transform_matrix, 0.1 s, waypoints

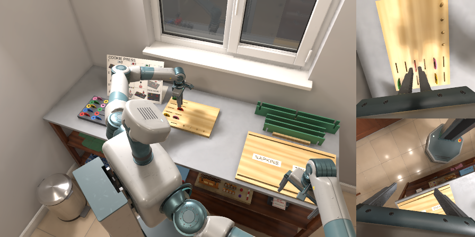R 470 -393 333, 0 0 -100, 0 100 0, 128. L 574 502 82, -1 0 -100, -85 -52 0, 17. Base. Camera -101 -451 1330, 36 53 -77, 80 -60 -4
right matrix: -1.000 0.000 -0.002 0.470 0.000 1.000 0.000 -0.393 0.002 0.000 -1.000 0.333; gripper: 0.128
left matrix: 0.522 -0.853 -0.006 0.574 -0.853 -0.522 0.003 0.502 -0.005 0.004 -1.000 0.082; gripper: 0.017
base: 0.000 0.000 0.000

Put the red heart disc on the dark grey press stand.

right matrix: -1.000 -0.001 -0.001 0.469 -0.001 1.000 0.000 -0.393 0.001 0.000 -1.000 0.333
left matrix: 0.522 -0.853 0.001 0.574 -0.853 -0.522 0.004 0.503 -0.003 -0.003 -1.000 0.076
